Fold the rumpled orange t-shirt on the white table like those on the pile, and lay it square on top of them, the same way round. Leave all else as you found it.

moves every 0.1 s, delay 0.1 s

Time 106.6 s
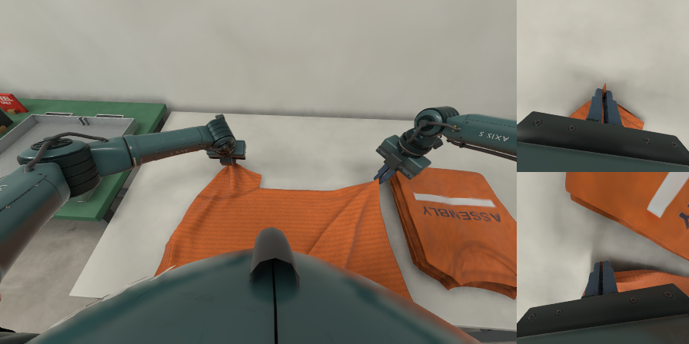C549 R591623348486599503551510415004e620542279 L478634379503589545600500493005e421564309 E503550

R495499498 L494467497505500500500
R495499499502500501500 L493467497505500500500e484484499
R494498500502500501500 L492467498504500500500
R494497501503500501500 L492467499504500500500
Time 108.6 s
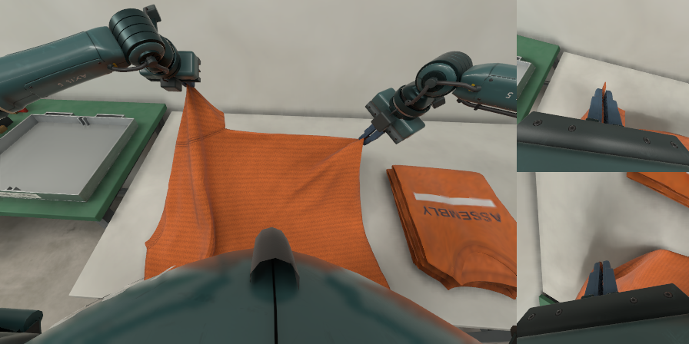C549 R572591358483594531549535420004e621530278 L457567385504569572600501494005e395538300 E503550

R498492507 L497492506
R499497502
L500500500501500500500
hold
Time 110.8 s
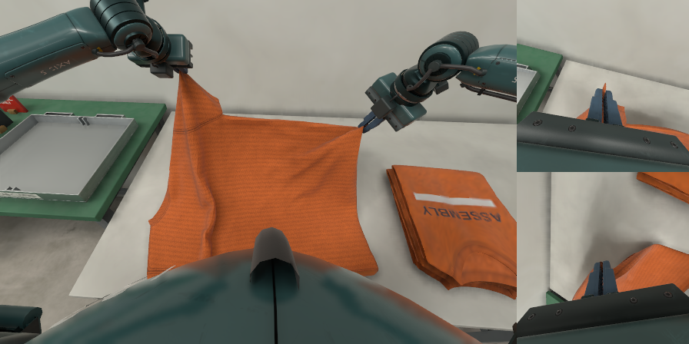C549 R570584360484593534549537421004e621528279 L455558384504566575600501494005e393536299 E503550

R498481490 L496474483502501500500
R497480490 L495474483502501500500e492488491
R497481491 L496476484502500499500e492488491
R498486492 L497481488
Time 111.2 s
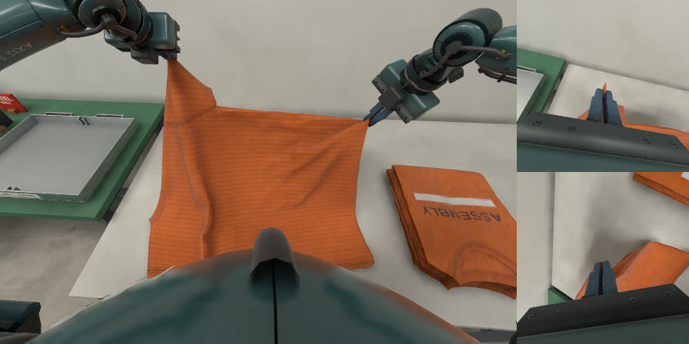C549 R569575355484593534549537421004e622525276 L453547377505563577600501493005e389532295 E503550

R499490495 L498487492501500500500
R499495498 L499493496
hold
R500500500
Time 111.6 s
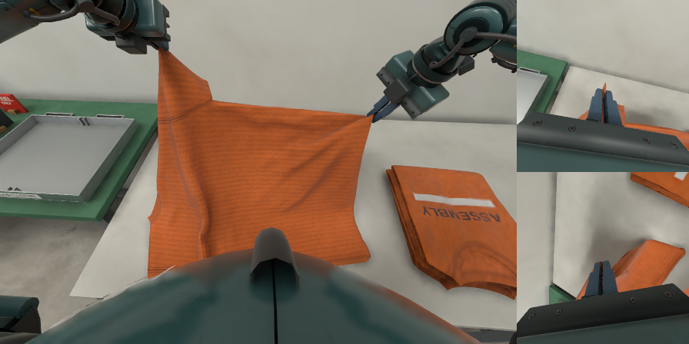C549 R568571353484593534549537421004e623524275 L452542373505562578600500493005e388530293 E503550

hold
L500500500
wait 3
R504502504 L504502503
R509506508501501500500 L509505507501500500500
R514510511502501500500 L514509511
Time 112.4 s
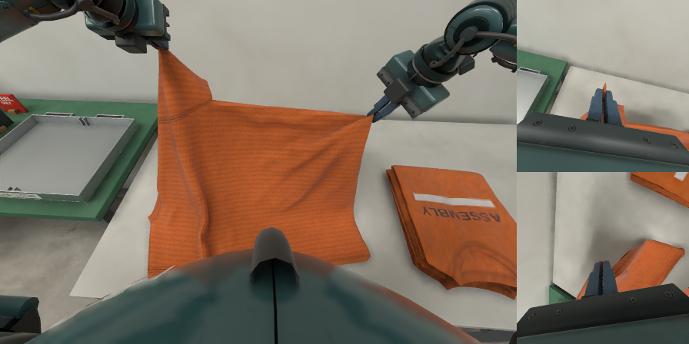C549 R569572353484593534549537421004e623524275 L453542374505562578600500493005e388530294 E503550

R518512514503500500500 L517511513501500500500
R518512515504500500500 L517512514502500500500
R518513515504500500500 L517513515
R516513514503501500500 L516513515502500499500
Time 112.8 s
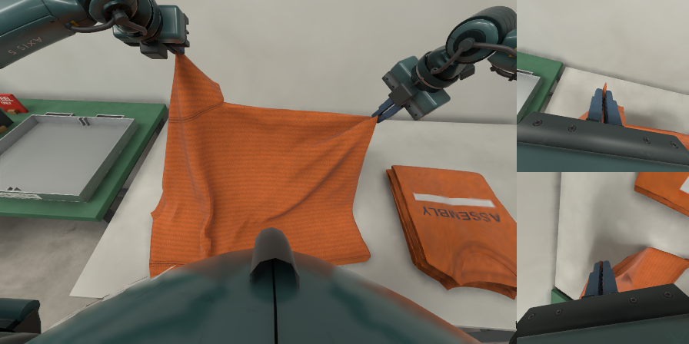C549 R575576359484591537548540422004e623527274 L459546379505561579600500493005e393531299 E503550

R515513514503501500500 L515513515
R513513514503500500500 L514515516502500500500
R513514514503500500500 L513515517502500500500
R512514514503500499500 L512515516502500500500
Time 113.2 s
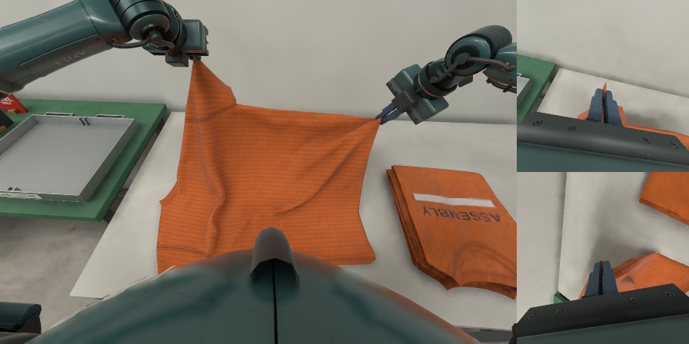C549 R582582365484590541548543424004e623530275 L466552385506559581600500493005e399534303 E503550

R511514513503501499500 L511515516502500500500
R511514513503501500500 L511515517
R510515512503500500500 L511516517502500500500
R509515512 L510516517
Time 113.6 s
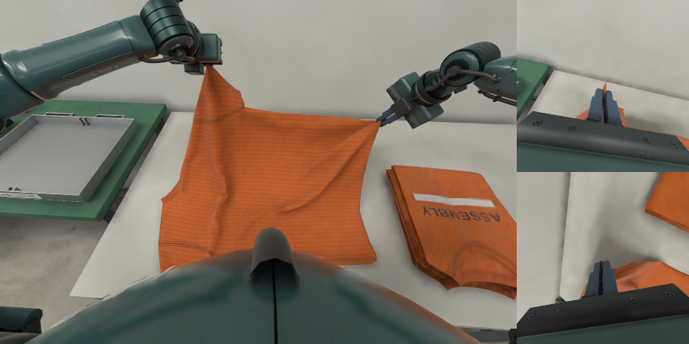C549 R586587370485588544547546425004e622533276 L470558392506557582600500493005e405538307 E503550

R509515512502500499500 L508516516502500499500
R507511510502501499500 L506512513
R504508506 L505509509501500500500
R502504503501500500500 L502504505
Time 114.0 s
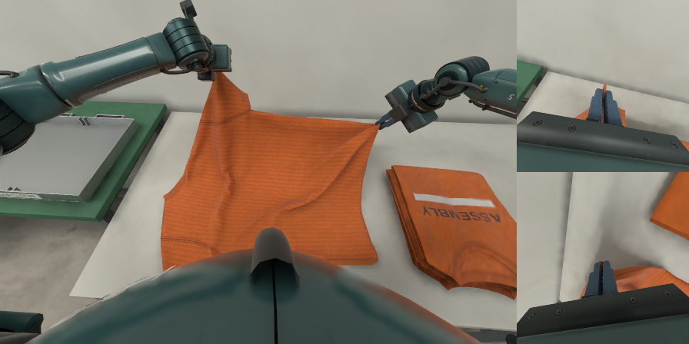C549 R590594376486587547548548426004e621536279 L474565399506555583600500493005e410541310 E503550

R501501501501500500500
hold
hold
hold
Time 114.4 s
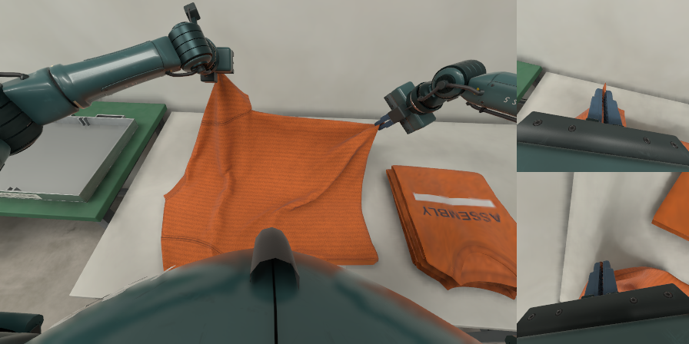C549 R591595377486587548548548427004e621536279 L475567401506554584600500493005e412542310 E503550

R500500500
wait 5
R500498498 L499495495497498500500e499492500
R499495497e501494498 L497488489494495499500e501492501
R499491495499500500500 L496480483491493499500e502483502
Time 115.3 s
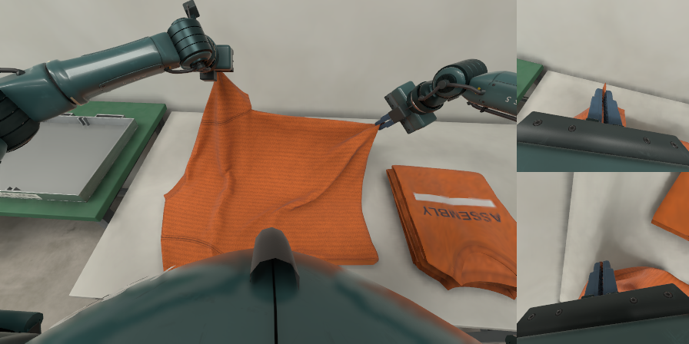C549 R591594376486587548548548426004e621536279 L475565399504557582600500495005e412540310 E503550

R498489493 L495478480489492499500
R498490492 L495477479487490500500
R498489493499499500500 L495478479486489500500
R498489493498500500500 L496481482486489499500
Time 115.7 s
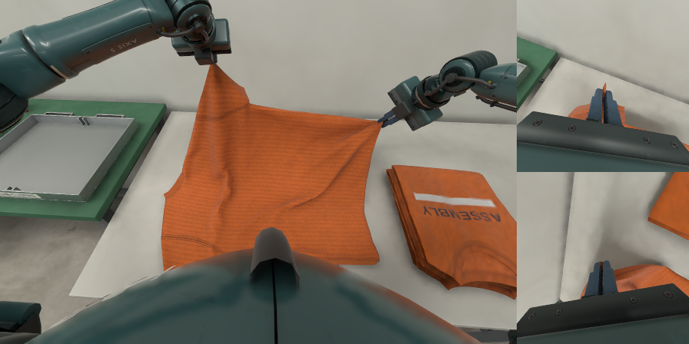C549 R590590373486587547548547426004e622533277 L472555391495569572600499508005e413533311 E503550

R497489493 L496485486487488499500
R497490493499500500500 L496489489490486500500
R498490493499499500500 L496490491494484501500
R498489492 L496492492495483501500
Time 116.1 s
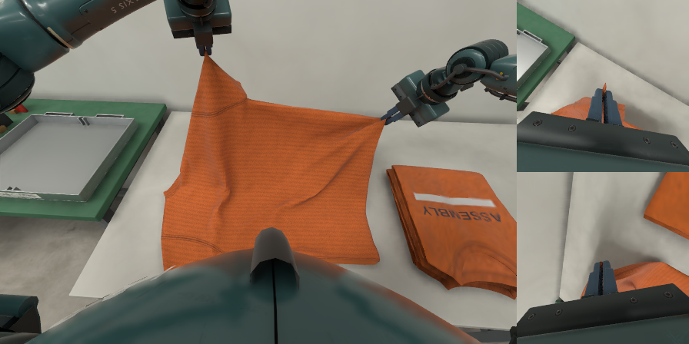C549 R589586370486588545548546425004e623531275 L471549385483580557596501527005e419526313 E503550

R498489492499500500500 L496492493495483501500
R497490492498500500500 L497493493495482502500
R497490493 L497493493495482502500e519486501
R497490493498500500500 L498494493495483501500e518483500
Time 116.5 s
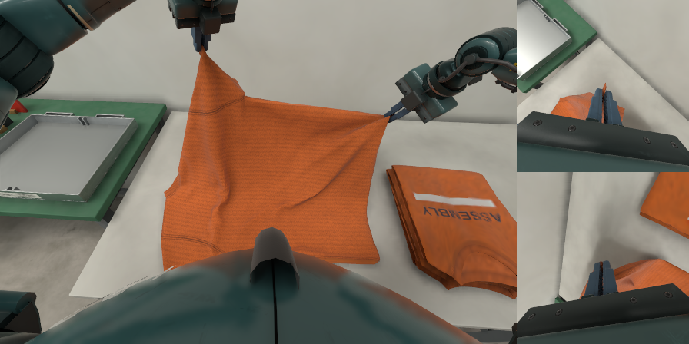C549 R588581367486589543548544424004e624530274 L469546382468583545586505551005e427522315 E503550

R497490492 L497494493496483501500e519482500
R497490492498500500500 L498495493495483502500e522484499
R498490492 L498496494495483502500e522486498
R498490492499499501500 L499496494495483501500e523488498
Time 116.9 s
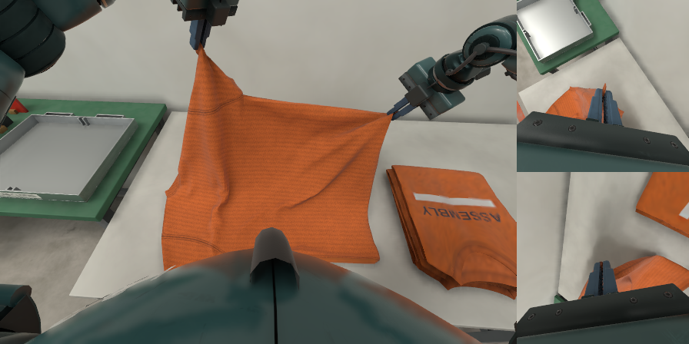C549 R586577363486590541548542423004e625528272 L468544379457585530570511570005e436515315 E503550

R497490491498499501500 L498497495495483501500e525490498
R496490491 L499498496495483501500e528492497
R497491492499500500500 L499498496496484501500e529495499
R498493494499500500500 L499499497497487501500e525497498
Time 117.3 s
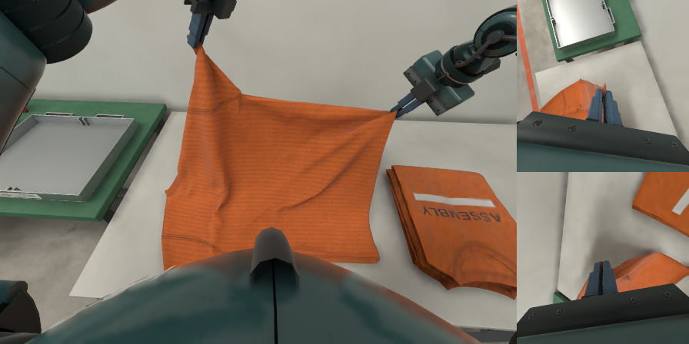C549 R585573360485591539549541423004e626527270 L467543377450586512550517585005e447511314 E503550

R498494496499500500500 L500500498498491501500
R499497498 L500500499499495501500
hold
hold
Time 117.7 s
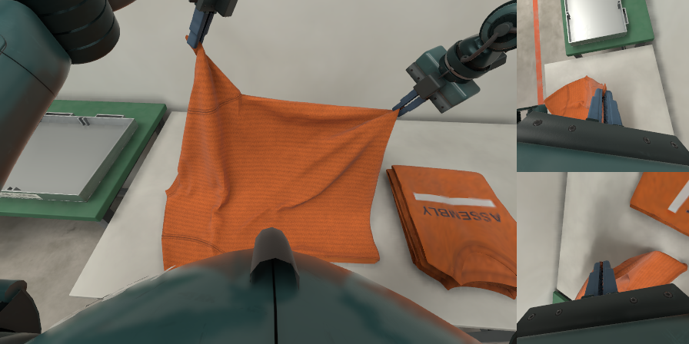C549 R584571358485591538549540422004e626526270 L467542376448585504540520590005e455511313 E503550

hold
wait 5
L500500500500501500500
R500502500 L500501501501504500500e491494498
R500504502 L500502502503508500500e484488498
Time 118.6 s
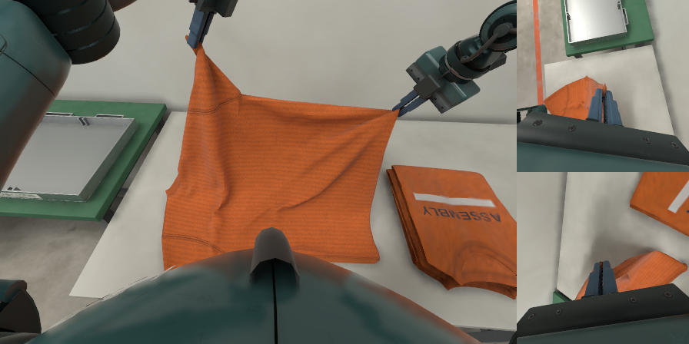C549 R585571358485591538549540422004e626526270 L467542376448585505540520589005e455511313 E503550

R500506504501500500500 L500505503504512500500
R500508505 L501508505505514499500e475488496
R500510506501500500500 L501510506506516499500
R500511507 L501510507506516500500
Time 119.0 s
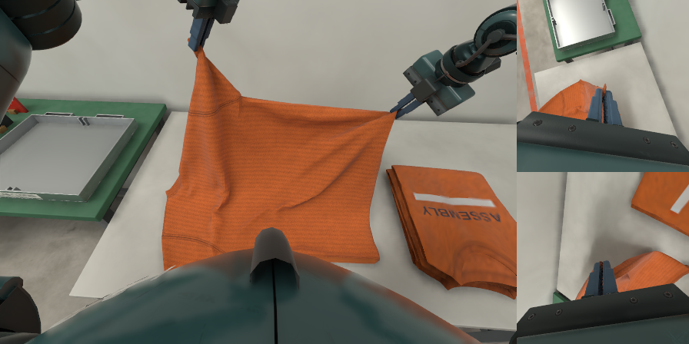C549 R585574359485591539549541423004e626527270 L467545378450585517554515583005e446506312 E503550

R501513508502501499500 L501511508505516500500
R501513509 L502511509505516500500
R500514508502500500500 L502512509506517499500
R500515509502500500500 L502513510506517499500
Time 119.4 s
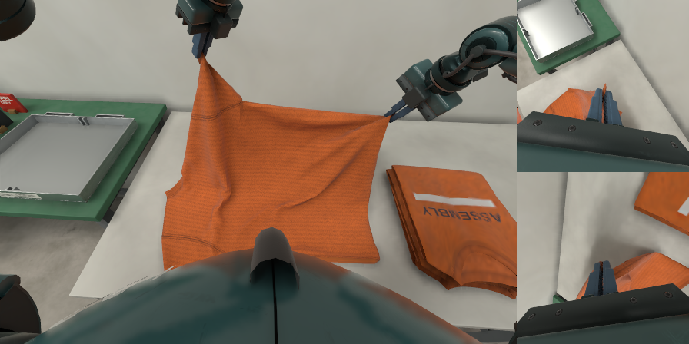C549 R585578362486591540548542423004e625528273 L468549381455583533570510570005e437505311 E503550

R501516510502500500500 L502514511506516500500
R501516510502500500500 L503514511506516500500
R501516510 L503515511506516500500
R501517510502500499500 L503515511506516499500
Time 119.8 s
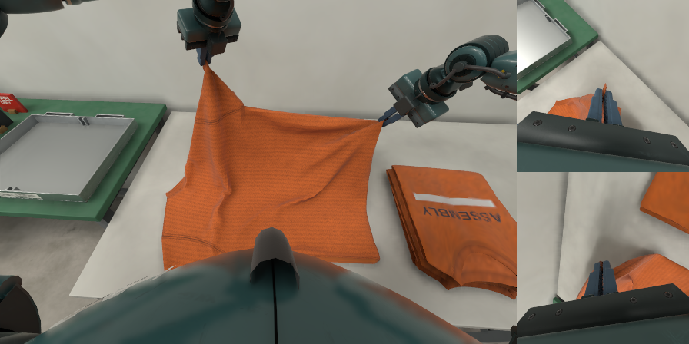C549 R585585367486589543548544424004e623531275 L469555386467579552587504549005e428507310 E503550

R500517512503500499500 L503516512506516499500
R500519513503501500500 L502518512506515500500
R501521515503501500500e493507510 L502521514507513501500
R501524517504500499500e492506511 L502523517507510501500
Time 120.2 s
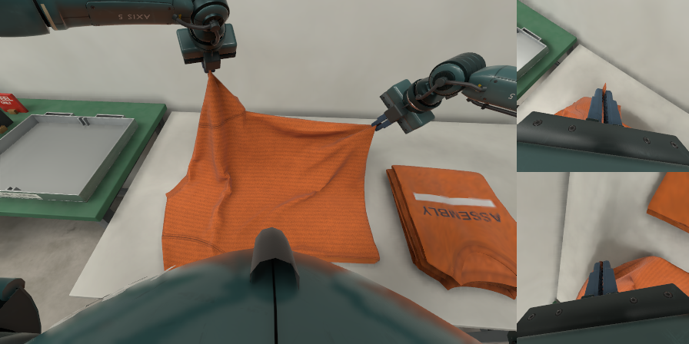C549 R586593372487588546548546425004e621534278 L470562391481574564596500528005e421512310 E503550

R502525518505500499500e491510511 L502525518507509500500e498510502
R501525518505501499500 L501525519507508500500e497520504
R502524517505501499500 L502523519507507500500
R501523517505501499500 L501524519506507500500
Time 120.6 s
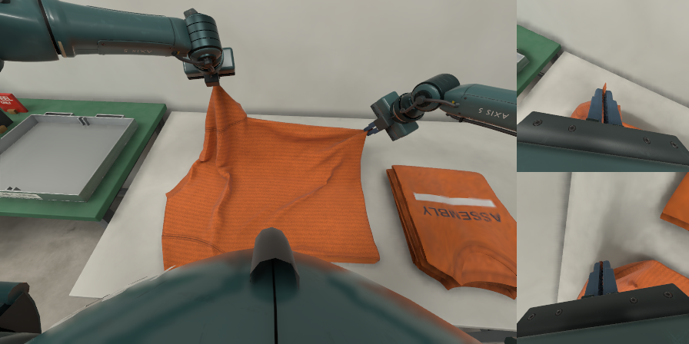C549 R586603380489585551548549428004e617538283 L471573398490567574599499514005e420518312 E503550

R501523517505500499500 L501523519506507501500
R502523517505500499500 L501523518505506501500
R502523517505501499500 L501524519505506500500
R501521517505501499500 L501524519505506500500
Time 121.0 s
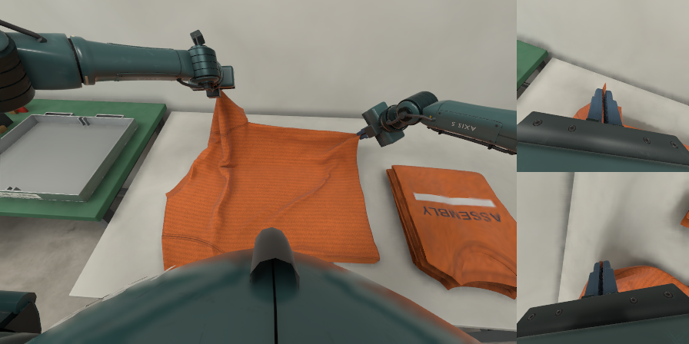C549 R587613387490582557549553431004e612544288 L471583406497561579600499505005e421527314 E503550

R501520517505501499500 L500524519505506500500
R502519516505501499500 L501522518505506500500
R502515513504500499500 L501518515504504500500
R501511509503500499500 L500513510503503500500e508508502
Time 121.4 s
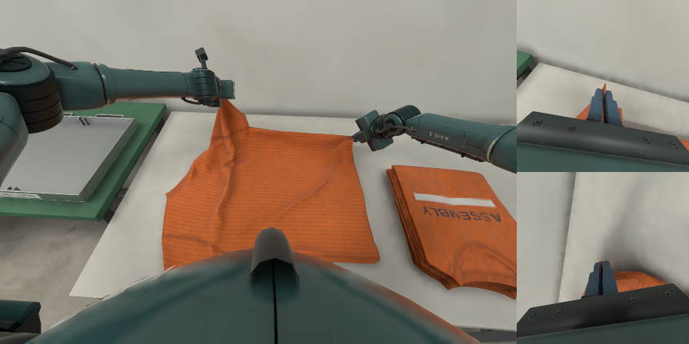C549 R587621394492579561549557434004e606551292 L472592413503556583600499497005e424536315 E503550

R501505504 L500506505e504504501
Le501500500
hold
hold
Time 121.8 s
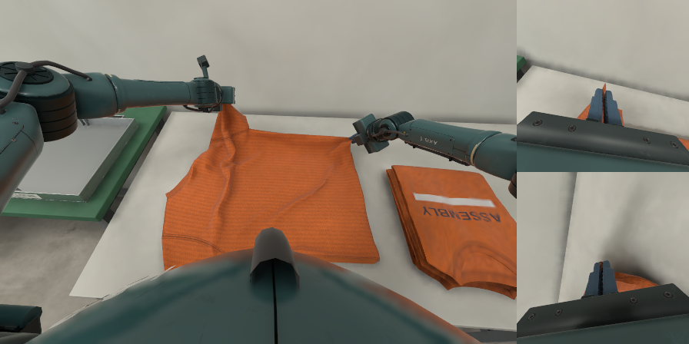C549 R588625397493576564549558435004e603554293 L472597417506553584600500493005e426539316 E503550

hold
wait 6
R500500501
R500499501 L500499500
Re501500500 Le499502500
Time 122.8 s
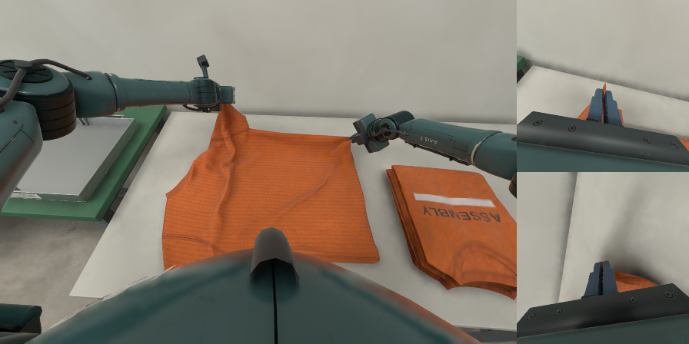C549 R588625397493576564549558436004e603554293 L472596417506553585600500493005e426538316 E503550

Re503502500 Le498503500
Re504504499 Le498504500
Re504505499 Le498504500
Re504505499 L500499500e498505499
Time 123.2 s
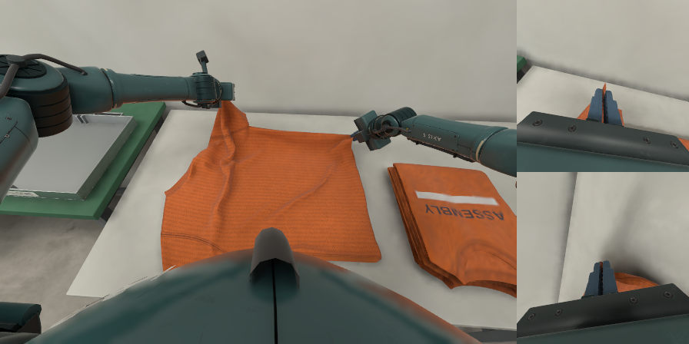C549 R588622397493577564549558435004e604551293 L472593417506553585600500493005e426536315 E503550

Re505506499 Le497505499
R500499500e506508498 Le498507498
R500499501e506509498 Le497508499
Re505510498 Le497508499
